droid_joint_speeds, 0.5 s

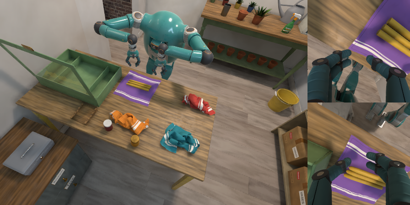R joints 97 62 -61 128 94 -94 -34, 377 -127 112, -1 1 -100, -53 85 1, 32, tips 0 -25 146, 12 24 147, -12 24 146. L joints 109 61 -75 127 -84 85 33, 377 103 113, 0 0 -100, 53 -85 0, 32, tips 0 25 145, 12 -24 146, -12 -24 146. Torso joints 416. Base. Camera 1294 332 1021, -56 -14 -81, -37 92 9

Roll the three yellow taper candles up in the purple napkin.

[-0.09, 0.04, -0.10, 0.06, -0.13, 0.10, 0.69, 0.75, 0.000, 0.000, 0.000, 0.000, 0.000, 0.000, 0.000, 0.000, 0.000, -0.12, -0.05, -0.04, 0.04, -0.15, -0.04, -0.61, 0.74, 0.000, 0.000, 0.000, 0.000, 0.000, 0.000, 0.000, 0.000, 0.000, 0.002, 0.000, 0.000, 0.000]
